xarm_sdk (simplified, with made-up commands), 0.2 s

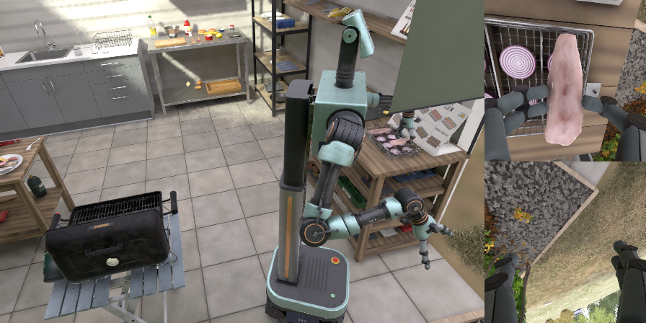R 429 -298 961, 57 0 -82, 46 83 32, 126, tips 0 -75 146, 12 74 147, -12 74 147. L 436 556 873, 8 -16 -98, 49 -86 18, 40, tips 0 29 130, 12 -28 131, -12 -29 131. Base. Camera 32 -1142 1870, -27 77 -58, 96 29 -6
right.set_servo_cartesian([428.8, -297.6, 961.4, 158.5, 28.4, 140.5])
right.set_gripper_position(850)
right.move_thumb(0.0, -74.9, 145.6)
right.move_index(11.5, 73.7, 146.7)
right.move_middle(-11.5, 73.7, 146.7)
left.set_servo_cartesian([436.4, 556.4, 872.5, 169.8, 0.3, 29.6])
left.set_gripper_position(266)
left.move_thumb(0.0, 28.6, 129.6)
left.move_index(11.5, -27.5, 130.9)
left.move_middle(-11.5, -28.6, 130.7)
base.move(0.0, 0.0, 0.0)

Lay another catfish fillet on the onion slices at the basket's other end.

right.set_servo_cartesian([428.8, -297.9, 961.2, 158.5, 28.3, 140.5])
right.move_index(11.5, 73.6, 146.8)
right.move_middle(-11.5, 73.6, 146.8)
left.set_servo_cartesian([437.2, 553.8, 854.6, 161.0, 0.9, 30.5])
left.set_gripper_position(168)
left.move_thumb(0.0, 23.3, 127.5)
left.move_index(11.5, -23.9, 130.1)
left.move_middle(-11.5, -23.7, 128.8)
base.move(-0.1, 0.1, 0.0)
